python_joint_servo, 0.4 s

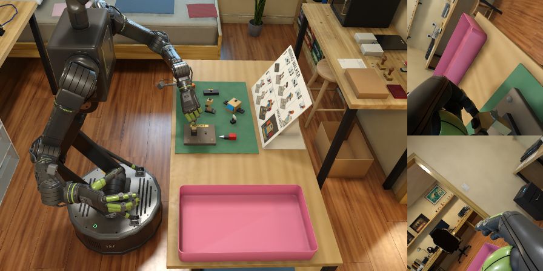R joints -31 10 81 114 115 -57 23, 218 -539 1097, 87 49 4, 49 -87 10, 96, tips 15 -12 123, 21 106 124, 4 106 125, -13 107 122, -28 104 102. L joints 48 25 -70 106 49 -51 -24, 430 -66 896, 38 -12 -92, 1 99 -12, 10, tips 15 -29 124, 15 -63 124, 6 -45 63, -10 -42 56, -22 -42 51. Torso joints 467. Base. Camera 383 -1183 1963, 6 69 -72, 100 -4 4
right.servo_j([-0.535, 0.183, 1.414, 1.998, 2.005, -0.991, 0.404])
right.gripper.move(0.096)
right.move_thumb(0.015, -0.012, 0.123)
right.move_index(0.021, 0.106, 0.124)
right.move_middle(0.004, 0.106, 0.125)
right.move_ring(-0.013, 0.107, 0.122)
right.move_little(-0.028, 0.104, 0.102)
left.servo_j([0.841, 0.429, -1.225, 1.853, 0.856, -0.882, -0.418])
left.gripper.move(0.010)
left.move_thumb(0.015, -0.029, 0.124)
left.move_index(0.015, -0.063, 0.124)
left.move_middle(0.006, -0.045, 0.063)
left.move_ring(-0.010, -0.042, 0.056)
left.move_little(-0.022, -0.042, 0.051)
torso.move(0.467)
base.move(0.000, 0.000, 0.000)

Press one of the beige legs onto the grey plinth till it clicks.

left.servo_j([0.835, 0.428, -1.229, 1.845, 0.853, -0.872, -0.424])
left.gripper.move(0.000)
left.move_thumb(0.019, -0.061, 0.110)
left.move_index(0.021, -0.034, 0.111)
left.move_little(-0.021, -0.041, 0.052)
